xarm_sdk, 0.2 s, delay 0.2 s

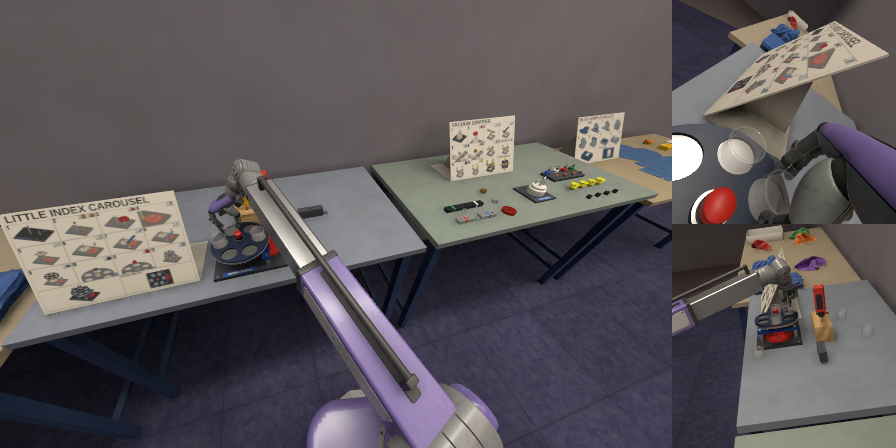R 652 502 109, 0 1 -100, 0 100 1, 41, tips 15 16 122, 23 72 123, 7 73 123, -8 29 68, -17 30 61. Base. Camera 40 166 644, 74 -6 -67, -8 -100 0
arm.set_servo_cartesian([652.1, 501.8, 109.4, 179.6, 0.3, -179.9])
arm.set_gripper_position(377)
arm.move_thumb(15.2, 16.1, 122.1)
arm.move_index(23.2, 71.6, 123.2)
arm.move_middle(6.7, 73.1, 123.1)
arm.move_ring(-7.8, 29.2, 68.4)
arm.move_little(-17.4, 30.5, 61.3)
base.move(0.0, 0.0, 0.0)

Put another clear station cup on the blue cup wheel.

arm.set_servo_cartesian([652.7, 501.8, 108.1, 179.6, 0.3, -179.9])
arm.set_gripper_position(394)
arm.move_thumb(15.7, 15.6, 122.1)
arm.move_index(23.7, 72.1, 123.2)
arm.move_middle(6.7, 74.3, 123.2)
arm.move_little(-16.0, 30.6, 62.9)
